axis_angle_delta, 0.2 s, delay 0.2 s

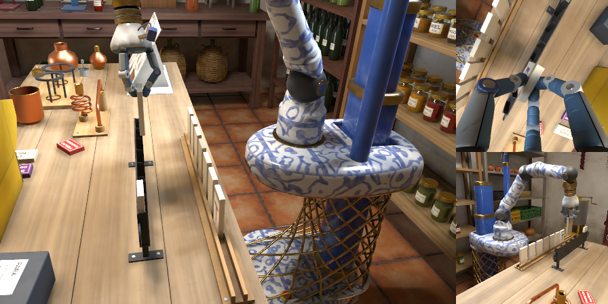R 531 117 267, -6 35 -94, 100 2 -5, 7, tips 0 -16 146, 6 7 143, -6 7 143. Base. Camera 518 970 577, -21 -85 -48, -98 21 5

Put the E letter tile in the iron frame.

position: 0.5 0.1 -3.0; rotation: 0.58 -0.32 0.75 0.7; gripper: 0.0; thumb: 0.0 1.5 -0.7; index: -0.9 -0.8 -0.7; middle: 1.0 -1.0 -0.7
base: 0.0 0.0 0.0
